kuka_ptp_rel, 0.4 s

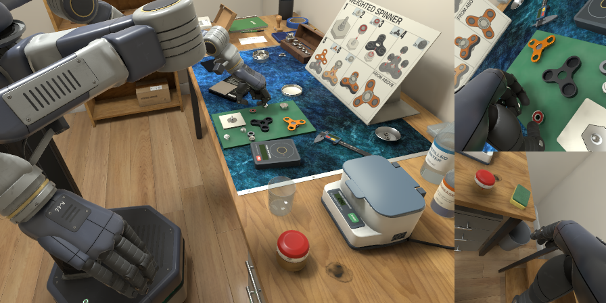R joints 11 100 89 124 -65 -100 -112, 267 -470 187, 0 0 -100, 94 -34 0, 96, tips 15 -12 123, 21 106 124, 4 106 125, -13 107 122, -28 104 102. L joints 43 49 -75 90 33 -67 23, 561 146 32, 0 0 -100, -97 26 0, 14, tips 17 -25 105, 18 -66 106, 6 -43 74, -10 -40 66, -21 -39 59. Torso joints 503. Base. Camera 429 -732 594, 3 76 -65, 100 -9 -5

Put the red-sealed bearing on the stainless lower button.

L: PTP_REL {A1 0.60, A2 -2.67, A3 -1.34, A4 -2.35, A5 -2.00, A6 3.42, A7 -1.10}
L: GRIP(16.1)
L: SET_thumb({thumb_x -0.1, thumb_y 7.1, thumb_z 1.9})
L: SET_index({index_x -1.3, index_y -8.5, index_z 2.4})
L: SET_middle({middle_x 0.1, middle_y 0.1, middle_z 3.0})
L: SET_ring({ring_x 0.1, ring_y 0.3, ring_z 2.1})
L: SET_little({little_x -0.2, little_y -0.1, little_z 1.9})
